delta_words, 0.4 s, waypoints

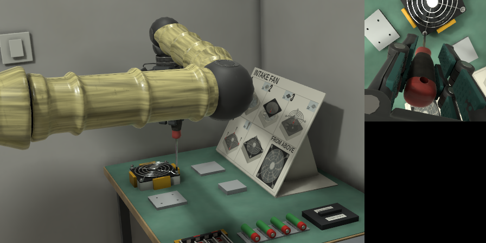R -56 430 1524, 0 100 0, 49 0 87, 31. Base. Camera 631, -2 28 96, 100 6 0

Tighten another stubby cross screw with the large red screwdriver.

R up 5 near 3 ccw 34 close 31 B500500500
